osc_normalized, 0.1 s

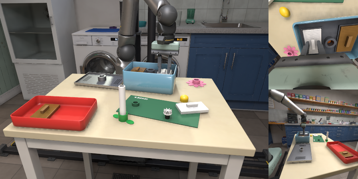R 409 236 83, 0 0 -100, -13 -99 0, 28. Camera 1230 224 360, -90 -13 -41, -14 99 -1

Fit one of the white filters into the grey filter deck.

[0.000, 0.000, 0.031, 0.000, 0.000, 0.000, 0.50]
